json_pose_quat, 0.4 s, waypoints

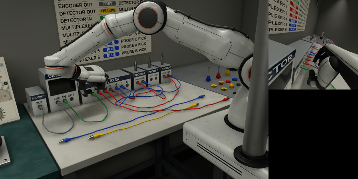R 697 298 80, 40 -23 -89, 5 -96 27, 20, tips 23 37 155, 25 95 157, 9 62 98, -14 59 87, -31 56 79. Base. Camera -387 652 482, 83 -43 -34, -47 -88 -4
{"arm": {"position": [0.697, 0.298, 0.080], "rotation": [0.131, 0.970, 0.051, 0.198], "gripper": 0.020, "thumb": [0.023, 0.037, 0.155], "index": [0.025, 0.095, 0.157], "middle": [0.009, 0.062, 0.098], "ring": [-0.014, 0.059, 0.087], "little": [-0.031, 0.056, 0.079]}, "base": [0.000, 0.000, 0.000]}

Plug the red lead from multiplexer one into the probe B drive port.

{"arm": {"position": [0.611, 0.284, 0.098], "rotation": [0.133, 0.971, 0.049, 0.194], "thumb": [0.024, 0.038, 0.155], "middle": [0.009, 0.062, 0.105], "ring": [-0.014, 0.058, 0.092], "little": [-0.030, 0.056, 0.083]}}
